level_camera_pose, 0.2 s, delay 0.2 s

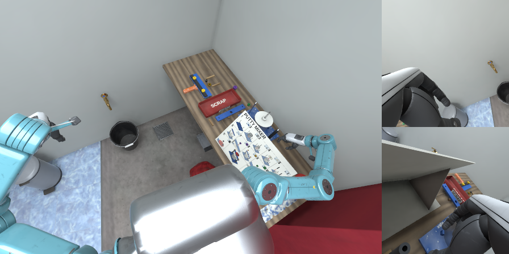R 615 922 385, -3 100 3, -74 -4 67, 26, tips 15 18 125, 15 76 125, 6 43 74. L -390 552 243, -3 100 2, 74 3 -67, 14, tips 15 -26 124, 15 -67 125, 7 -43 74. Base. Camera 1107, 7 88 46, 100 -8 0
R654731346497600503426496567026t500500500i500500500m500500500 L403638311497600502574503433014t500500500i500500500m500500500 B500500500

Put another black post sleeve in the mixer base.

R652732337497600502415496553026
